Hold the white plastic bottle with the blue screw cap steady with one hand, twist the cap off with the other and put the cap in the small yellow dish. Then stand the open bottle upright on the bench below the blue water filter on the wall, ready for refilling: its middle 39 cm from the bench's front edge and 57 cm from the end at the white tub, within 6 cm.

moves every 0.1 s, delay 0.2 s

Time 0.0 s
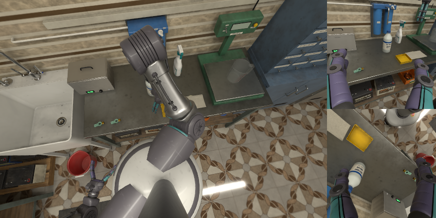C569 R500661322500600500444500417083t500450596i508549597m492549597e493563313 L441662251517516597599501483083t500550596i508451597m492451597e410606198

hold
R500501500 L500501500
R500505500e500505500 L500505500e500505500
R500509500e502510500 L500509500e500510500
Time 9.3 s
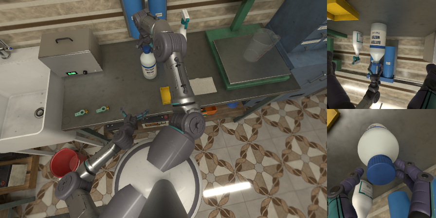C569 R482641388497599510409493541037t500472596i508520597m492520597e508585336 L470657313511542590401500512083t500562588i508438589m492438589e428637233

Rt500505500i500495500m500495500
Rt500502500i500496500m500498500
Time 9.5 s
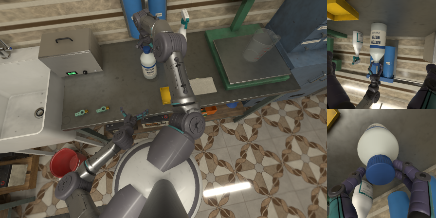C569 R482641388497599510409493541033t500475596i508518597m492519597e508585336 L470657313511542590401500512083t500562588i508438589m492438589e428637233

Rt500510498i500494498m500493498
Rt500524492i500483494m500483494
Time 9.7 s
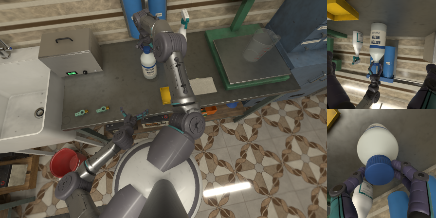C569 R482640388497599510409493541031t500475596i508517597m492518597e508585336 L470657313511542590401500512083t500562588i508438589m492438589e428637233

Rt500535481i500475487m500474487
Rt500535480i500473486m500473486
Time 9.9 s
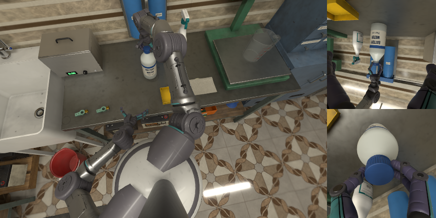C569 R482641388497599510409493541029t500477596i508516596m492517596e508585336 L470657313511542590401500512083t500562588i508438589m492438589e428638233

Rt500534480i500471485m500471485
R500493498500501501500
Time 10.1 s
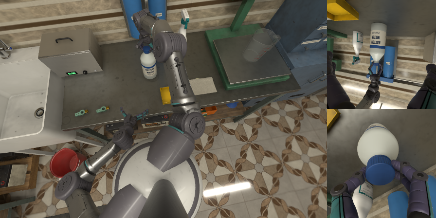C569 R482641388497599510409493541027t500478595i508516596m492517596e508585336 L470657313511542590401500512083t500562588i508438589m492438589e428638233

R499485495500503500500
R496486483500512500500
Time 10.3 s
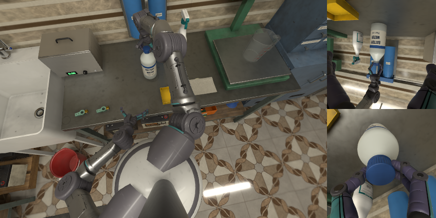C569 R482640388496599510409493542027t500478595i508516596m492517596e509584336 L470657313511542590401500512083t500562588i508438589m492438589e428637233

R493492467500523500500
R491496455500530500500
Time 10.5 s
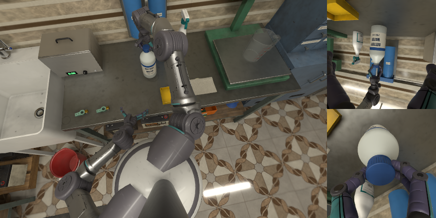C569 R481637385497599510413493548027t500478595i508516596m492517596e509580334 L470657313511542590401500512083t500562588i508438589m492438589e428637233

R491498450500533500500
R491499449500535500500
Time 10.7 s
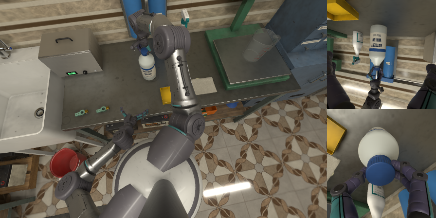C569 R479636376499599511425493566027t500478595i508516596m492517596e509571329 L470657313511542590401500512083t500562588i508438589m492438589e428637233

R491499449500536500500
R491499450500535500500
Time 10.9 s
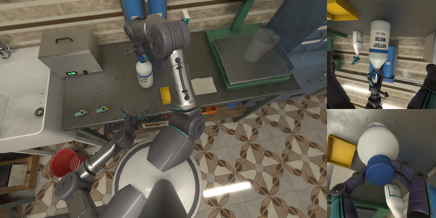C569 R477636365502599511444492583027t500478595i508516596m492517596e505565322 L470657313511542590401500512083t500562588i508438589m492438589e428638233

R492500450499535500500
R493500455499532500500
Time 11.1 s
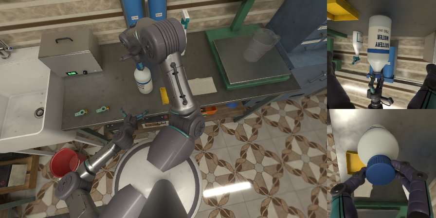C569 R475636351505599510473492596027t500478595i508516596m492517596e501560315 L470657313511542590401500512083t500562588i508438589m492438589e428638233

R493500461500527500500
R495503473500519500500
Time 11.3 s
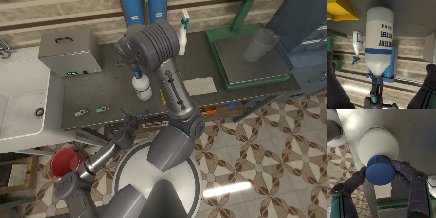C569 R474636344507599508491493599027t500478595i508516596m492517596e497557307 L470657313511542590401500512083t500562588i508438589m492438589e428638233

R497507484500511500500
R499509493
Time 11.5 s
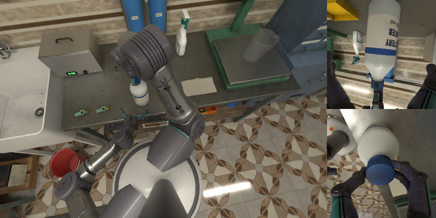C569 R473637338508599507506492599027t500478595i508516596m492517596e495556303 L470657313511542590401500512083t500562588i508438589m492438589e428638233

R500509498
R500506500
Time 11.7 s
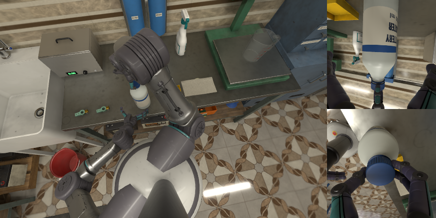C569 R472639336508599507510492599027t500478595i508516596m492517596e493557302 L470657313511542590401500512083t500562588i508438589m492438589e428638233

R500502500
hold
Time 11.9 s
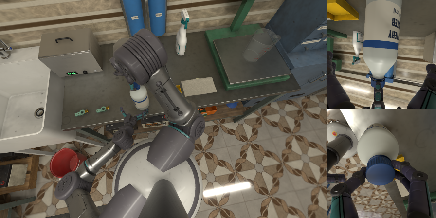C569 R472640336508599507510492599027t500478595i508516596m492517596e492557303 L470657313511542590401500512083t500562588i508438589m492438589e428638233

hold
R500501500t500524490i500480492m500480492 L501501508t500498502i500503502m500503502
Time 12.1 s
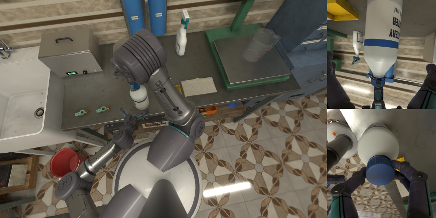C569 R472641336508599507510492599027t500478595i508516596m492517596e492557303 L470657313511542590401500512083t500562588i508438589m492438589e428637233

Rt500506499i500495499m500495499 L502504517t500495504i500505504m500505504
Rt500499500i500500501m500501500 L504506527i500505503m500505503
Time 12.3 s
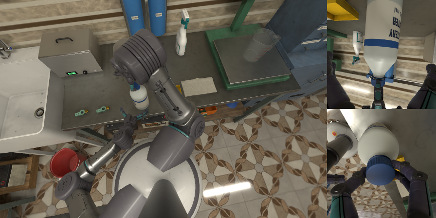C569 R472641336508599507510492599027t500478595i508516596m492517596e492558303 L470657314511542590401500512083t500562588i508438589m492438589e429637234

Ri500501500 L505508534t500495503i500506503m500506503
L505508534t500495504i500506504m500506504
